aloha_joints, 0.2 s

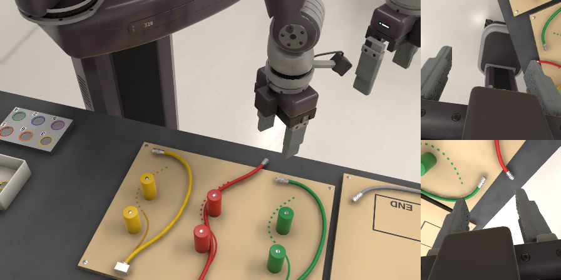R joints -34 23 49 86 0 21 133, 353 10 114, -1 0 -100, -99 16 1, 60. L joints -2 26 15 113 0 26 2, 413 176 205, 0 0 -100, 0 -100 0, 94. Torso joints 805. Camera 678 -400 670, -52 42 -74, 63 78 0
[-0.037, 0.458, 0.261, 1.964, -0.002, 0.458, 0.039, 1.00, -0.597, 0.405, 0.862, 1.509, 0.003, 0.370, 2.330, 0.64, 0.805]

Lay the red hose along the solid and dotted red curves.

done
